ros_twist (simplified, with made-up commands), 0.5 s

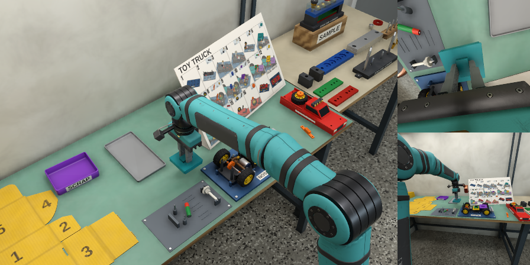R 751 112 98, 0 -1 -100, 98 21 -1, 23. Camera -89 504 1098, 64 -33 -70, -47 -88 -1

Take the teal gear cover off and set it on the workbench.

twist: {linear: {x: 0.007, y: 0.017, z: -0.106}, angular: {x: 0.00, y: 0.00, z: 0.00}}
gripper: {position: 0.012}
